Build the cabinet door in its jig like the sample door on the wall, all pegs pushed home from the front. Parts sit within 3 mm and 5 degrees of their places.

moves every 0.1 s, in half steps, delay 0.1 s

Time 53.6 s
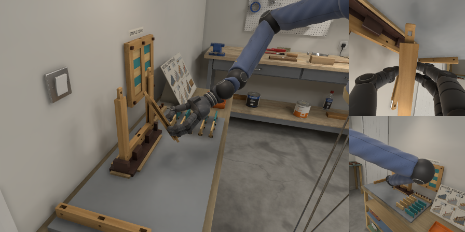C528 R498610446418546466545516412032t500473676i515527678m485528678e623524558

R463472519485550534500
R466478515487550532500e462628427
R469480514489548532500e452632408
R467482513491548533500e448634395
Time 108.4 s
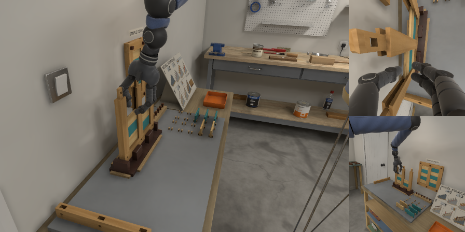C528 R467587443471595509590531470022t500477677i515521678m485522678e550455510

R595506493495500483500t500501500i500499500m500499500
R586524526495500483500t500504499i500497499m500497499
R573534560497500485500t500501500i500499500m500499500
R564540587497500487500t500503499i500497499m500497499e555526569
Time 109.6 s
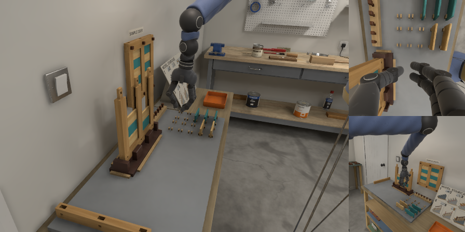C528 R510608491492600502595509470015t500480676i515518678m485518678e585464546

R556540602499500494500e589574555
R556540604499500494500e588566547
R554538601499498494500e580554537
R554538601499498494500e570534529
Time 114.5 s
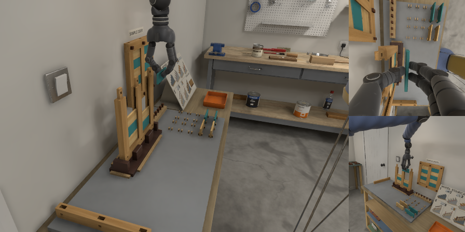C528 R487564478503600500596497472004t500486676i515512678m485513677e573446531

R468482487e474478466
R487492495e487490483
hold
hold
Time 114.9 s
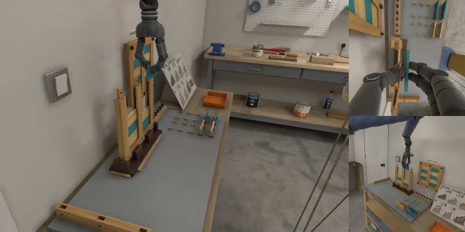C528 R479561474503600499596497472004t500486676i515512678m485513677e567440524

hold
hold
R501498496
R494498499500502500500
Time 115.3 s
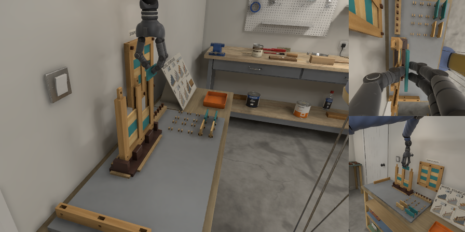C528 R479561474503600499596497472004t500486676i515512678m485513677e567440524

R483498503
R470502506500502498500
R459506510
R461514508500502498500
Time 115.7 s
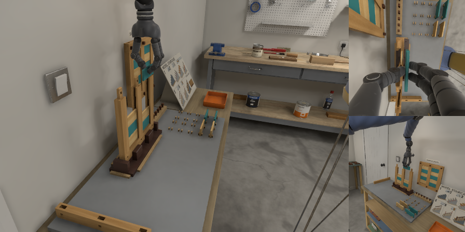C528 R474561476504600499595496470004t500486676i515512678m485513677e565441522

R479524502
R494534499502502502500
R502542498
R505548497503500507500
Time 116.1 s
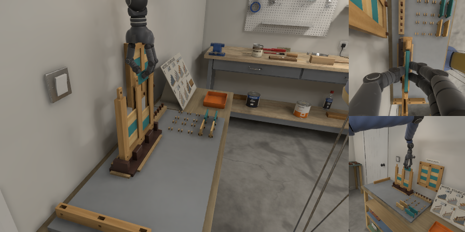C528 R469568477504600499595496469004t500486676i515512678m485513677e560445519

R505552497505500515500e507528518
R505552497507500524500
R509550496510500531500
R509550494510500533500
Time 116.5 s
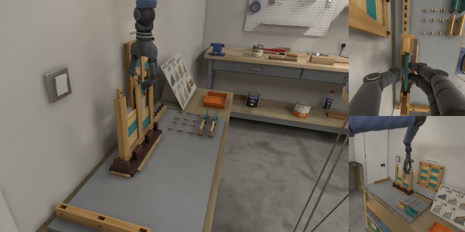C528 R469580477492600504595509469004t500486676i515512678m485512677e562451523

R509554496508500532500
R507558495506500528500
R505562497505500517500e501542513
R501554496t500505498i500497499m500498499
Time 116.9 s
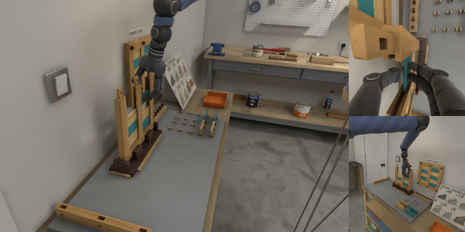C528 R470592477472595509591530471004t500485677i515511677m485512677e567458530

R501536496t500501500i500500501m500499500
R502516498t500499500i500502500m500501500
R502504498t500498499i500503500m500503500
Rt500497499i500504499m500504500
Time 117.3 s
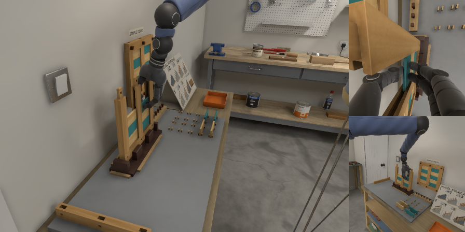C528 R470600477471595510590531471007t500483677i515513678m485513677e566463530

Rt500494499i500508500m500507500
Rt500495500m500506501
Ri500505501
R501488496
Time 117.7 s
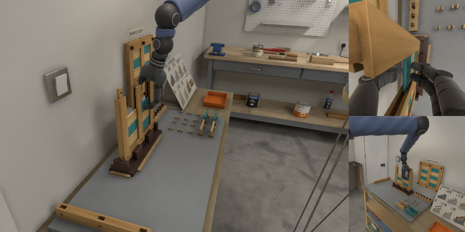C528 R470600477470595510590531471020t500478676i515520677m485520677e566463530

R503478496m500501500
R505462495m500501500
R511446494
R531444490e520468510
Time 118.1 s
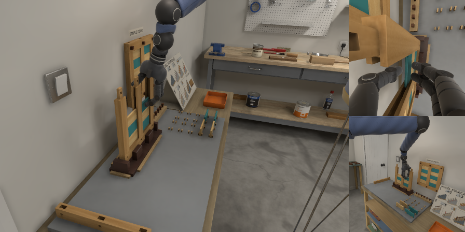C528 R471594476470595509590531471021t500477676i515521678m485521678e567461531

R557458481500500498500e525470516
R580480478498500491500e525484517
R596500481495500485500t500501500i500498500m500499500
R597520506495500483500
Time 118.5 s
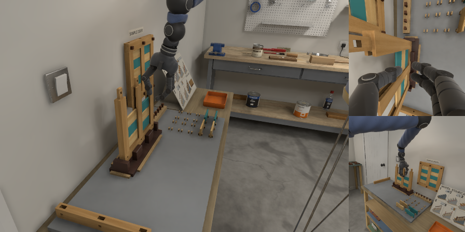C528 R482588474472596509591529471021t500477676i515521678m485521678e572454534

R592536538495500483500t500500501i500499500m500500501
R585546565495500485500t500501500i500499500m500499500e569560563
R579550580497500487500e576564565
R578552588498500489500t500502499i500498499m500498499e578548557
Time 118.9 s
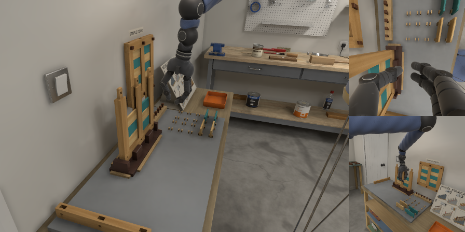C528 R504596483484599505594516470019t500478677i515519678m485520678e584460544

R576550585498498489500t500505499i500496499m500496499e579534551
R575550583498498491500t500507498i500495499m500495499e577534545
R574550585498500491500t500499501i500501501m500501501e577530541
R576550587498500491500t500497501i500503501m500502501e576530536
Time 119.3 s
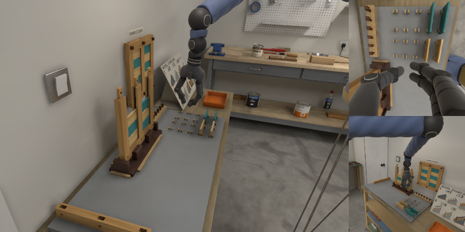C528 R520608502491600503595509471010t500483675i515516677m485517677e601469555

R578552588498500491500e573530532
R576550585498498491500
R574550585498498491500
R570550578498500491500e565544522
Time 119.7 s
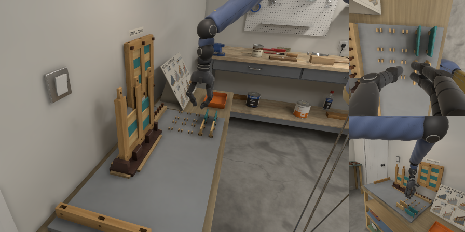C528 R536620521498600500596502471017t500480676i515519678m485519678e617475562

R559552568500500492500e559566519
R542544545501500494500
R524532523501500496500
R507512506e512528500
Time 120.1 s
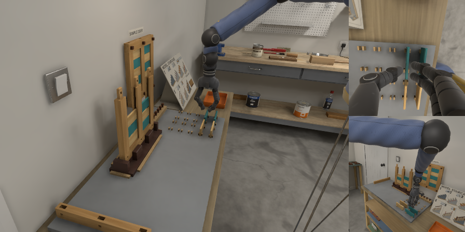C528 R548631534503600499596497471017t500480676i515519678m485519678e630485566

R502502498e512522502
hold
hold
R501504496
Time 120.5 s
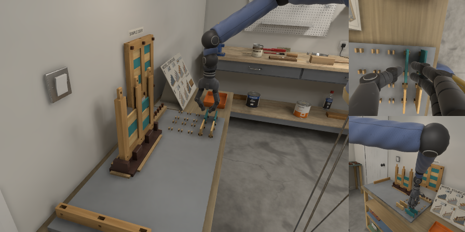C528 R548632535503600499596497471017t500480676i515519678m485519678e631488567

R501516496
R501526496
R500530498500500502500t500504500i500496500m500496500
R502528498t500505500i500495500m500495500
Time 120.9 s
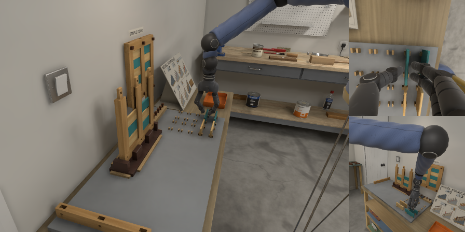C528 R548637535504600499596496471017t500480676i515519678m485519678e630490566

R502520498i500495500m500495500
R501510496t500505500i500495500m500495500
Rt500505500i500495500m500495500
Rt500499500i500495500m500494500
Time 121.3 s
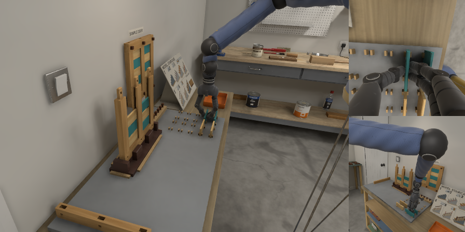C528 R548641535503600499596497471006t500485677i515513678m485513678e629492566

Rt500502499i500498499m500498499
R502496498t500506497i500497498m500496498
R500484498t500510496i500496497m500496497
R500468498
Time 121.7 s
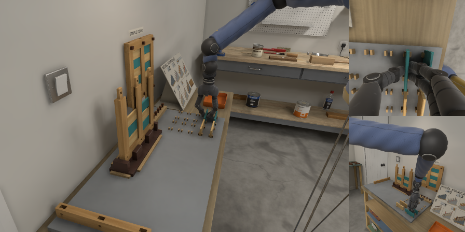C528 R548641535503600499596497471004t500485676i515512678m485512678e629492566

R500444492i500494498m500494497
R497424483
R491410465e500466502
R485406444
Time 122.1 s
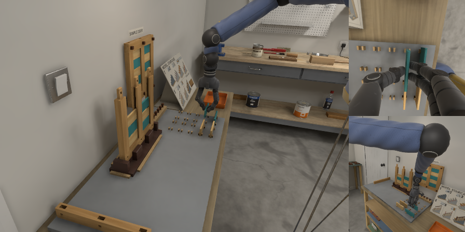C528 R548628533502600499596497471004t500486676i515512678m485512678e632488567

R476404428
R474406421e463464490
R469408416
R465410415
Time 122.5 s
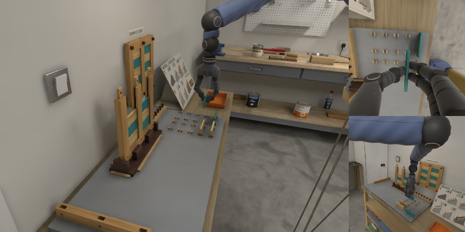C528 R542608518502600499596498471003t500486676i515512678m485512678e628480566

R461412414
R457416413e430460473
R451420412e423458468
R447424411e423460466
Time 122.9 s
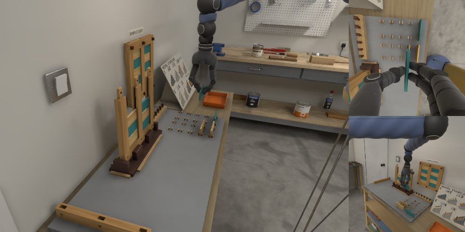C528 R533590500502600499596498471003t500486676i515512678m485512678e615472561

R443430412e419462459
R438434414
R434442415e414446443
R430448416e415410429
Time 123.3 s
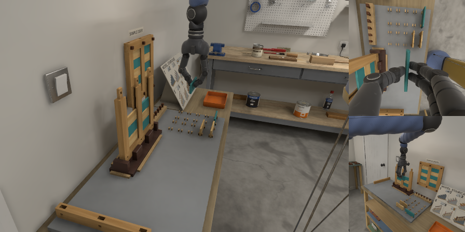C528 R522577484503600499596497471003t500486676i515512678m485512678e597462552

R425454417e416420423
R421458418e417458426
R415466419e419480428
R410472422
